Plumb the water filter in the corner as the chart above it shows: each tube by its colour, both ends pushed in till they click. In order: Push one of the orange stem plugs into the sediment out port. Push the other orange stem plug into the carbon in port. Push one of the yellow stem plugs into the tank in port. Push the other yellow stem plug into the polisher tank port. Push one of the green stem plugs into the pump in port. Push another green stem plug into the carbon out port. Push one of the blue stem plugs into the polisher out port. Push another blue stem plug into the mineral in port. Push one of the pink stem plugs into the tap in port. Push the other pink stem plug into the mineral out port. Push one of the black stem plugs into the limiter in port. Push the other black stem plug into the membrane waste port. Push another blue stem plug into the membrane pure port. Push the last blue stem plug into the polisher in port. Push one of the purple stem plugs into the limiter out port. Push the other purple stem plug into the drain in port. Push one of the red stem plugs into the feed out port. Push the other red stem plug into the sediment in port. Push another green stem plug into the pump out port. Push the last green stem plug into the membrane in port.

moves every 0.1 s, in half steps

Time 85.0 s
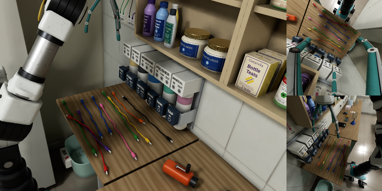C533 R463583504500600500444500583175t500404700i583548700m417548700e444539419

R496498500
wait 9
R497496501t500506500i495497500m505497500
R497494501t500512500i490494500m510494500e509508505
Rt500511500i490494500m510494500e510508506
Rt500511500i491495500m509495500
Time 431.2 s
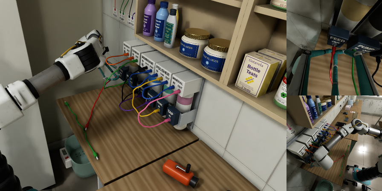C533 R469670556556578530535511407007t500485698i506505696m498507695e446592449

Rt500532486i469480481m528478482
R502498501t500533486i467479480m530477481
hold
R503498502m529477481
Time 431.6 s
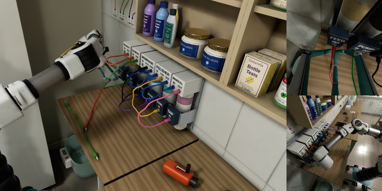C533 R469670556556578530535511407007t500485698i506505696m499507695e446592449

R508498507
R513498510
R520498514
R520498514
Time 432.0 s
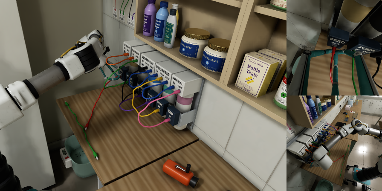C533 R470670557555578530535511407007t500485698i505506696m499507695e446593450

R526498515
R528500516
R527500513
R517500507
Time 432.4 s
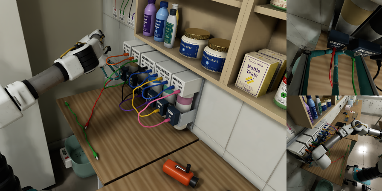C533 R471669558555578530536511407008t500486697i505507696m498509695e446594451

R507500500
R500500496
R495500493
R494500494
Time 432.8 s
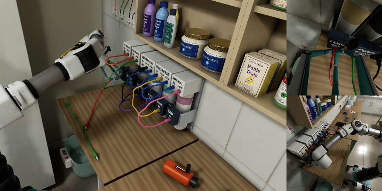C533 R471669558556577530535511407007t500486697i506506696m499508695e446593450

R494500494t500532486
hold
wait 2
Rt500517494i482489491m515488492
R494498499t500501500i499500500m500500501
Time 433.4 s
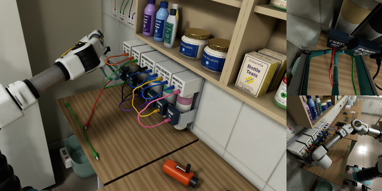C533 R471670558556577530535511407008t500485698i507505697m499508695e446593450

R492496498t500499500i501501500m499500500
R489494496t500499500i501501500m499501500
R476480486t500499499i501500499m499501499
R461468475502502501500t500498500i501501500m498501500
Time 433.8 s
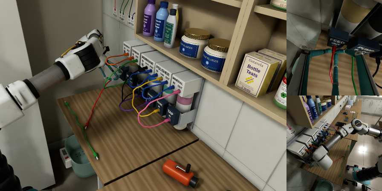C533 R469668556556577530535511407013t500482697i509507697m497509695e446592450

R436462459500512507500t500498500i502501500m497501500
R417466448502524513500t500498501i506503501m490502502
R407472444501536519500t500499501i507503502m489501503
R406478446500542521500t500499501i506502502m490501503
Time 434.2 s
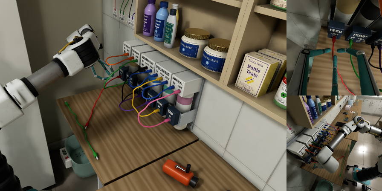C533 R457664548554581524522514404024t500480699i516510699m486510698e446587448

R412480449500546521500t500499501m494500502
R418484450498548520500i502501501
R423484453498548520500e471490522
R425484457497550517500
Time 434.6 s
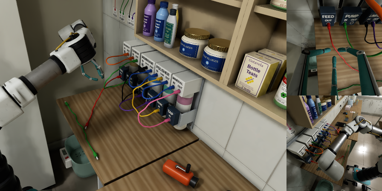C533 R444662540549586511495515401029t500479699i518511700m482510699e442584450

R429484459495550516500
R431484460496550514500m499500500
R436488459495550513500
R445490459496550511500
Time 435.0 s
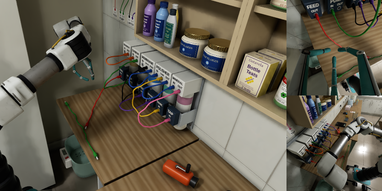C533 R433660533543590497468512406029t500479699i518511700m482510699e438583453

R455494458495550509500
R465498457495550509500
R476504454494550506500
R485508450493552505500
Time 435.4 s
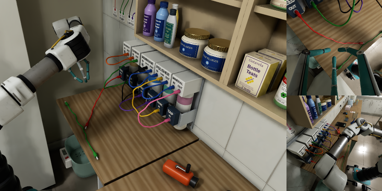C533 R427660525536592484443508418029t500479699i518511700m482510699e436584455

R499514446491552504500
R508516442492552502500e516508493
R518520441490550501500e520504486
R524522438489550498500e521502484
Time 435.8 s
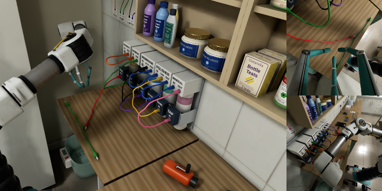C533 R428663515529591470423504437029t500479699i518511700m482510699e439586454

R527526437488550497500e518500485
R530528436488550497500e521502484
R531528435489550496500e524504482
R530528432487550495500
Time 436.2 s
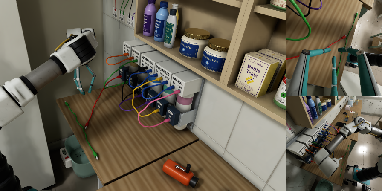C533 R432667504520588458408502460029t500479699i518511700m482510699e442585451

R530528427485550494500
R533530427483548493500
R533534422483548490500
R533538419481546489500
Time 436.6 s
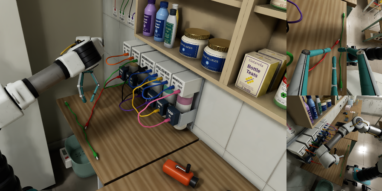C533 R437672491511584446401504485029t500479699i518511700m482510699e448588446

R529550422482546487500
R523560428482542487500
R513564441485532489500
R506558457490522494500
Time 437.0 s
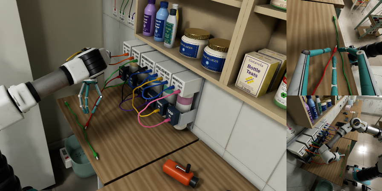C533 R441681480503578437401509506029t500479699i518511700m482510699e454594442

R500542472
R497526485
hold
R497504498
